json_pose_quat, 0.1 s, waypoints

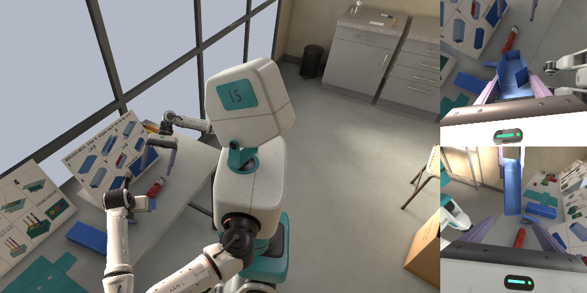R 466 -160 975, 2 89 -45, 100 -2 0, 110. L 438 76 1022, 12 -45 -88, -96 -26 0, 72. Base. Camera 30 614 1919, 13 -71 -69, -98 -18 0
{"right": {"position": [0.466, -0.160, 0.975], "rotation": [0.365, -0.609, -0.596, -0.374], "gripper": 0.110}, "left": {"position": [0.438, 0.076, 1.022], "rotation": [0.148, 0.771, -0.589, 0.191], "gripper": 0.072}, "base": [0.000, 0.000, 0.000]}

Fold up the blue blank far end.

{"right": {"position": [0.461, -0.156, 0.977], "rotation": [0.376, -0.602, -0.589, -0.386]}, "left": {"position": [0.438, 0.079, 1.017], "rotation": [0.204, 0.742, -0.591, 0.241], "gripper": 0.064}}
